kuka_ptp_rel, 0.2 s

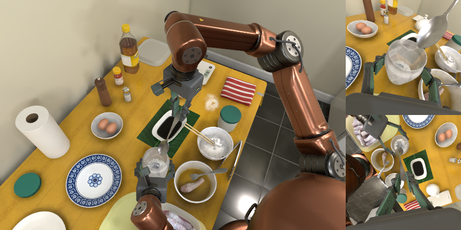R joints 134 64 -86 76 -60 107 -34, 603 -161 325, -1 1 -100, 98 -21 -1, 19. L joints 104 66 -94 129 46 -23 53, 633 -55 99, 34 -74 -57, -91 -42 0, 99. Torso joints 170. Camera 452 228 928, 23 -51 -83, -89 -46 4

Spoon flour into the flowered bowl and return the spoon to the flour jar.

R: PTP_REL {A1 -1.31, A2 -4.15, A3 -1.32, A4 0.33, A5 -2.13, A6 -0.86, A7 2.06}
R: GRIP(0.0)
L: GRIP(91.8)
